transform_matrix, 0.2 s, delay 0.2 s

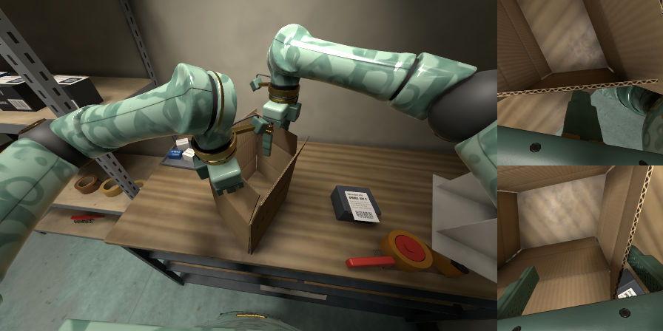R 520 -55 293, 1 -1 -100, 88 -48 1, 110. L 355 57 280, 14 -8 -99, -92 -38 -10, 0. Base. Head 3 45. Camera 128 4 577, 71 4 -71, 5 -100 0
right matrix: 0.475 0.880 0.011 0.520 0.880 -0.475 -0.008 -0.055 -0.002 0.014 -1.000 0.293; gripper: 0.110
left matrix: 0.366 -0.920 0.139 0.355 -0.922 -0.379 -0.076 0.057 0.123 -0.100 -0.987 0.280; gripper: 0.000
base: 0.000 0.000 0.000
head: 0.053 0.786

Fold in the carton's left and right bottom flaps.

right matrix: 0.476 0.880 0.003 0.485 0.880 -0.476 -0.002 -0.035 0.000 0.004 -1.000 0.278
left matrix: 0.604 -0.727 0.326 0.381 -0.716 -0.675 -0.178 0.044 0.350 -0.126 -0.928 0.252
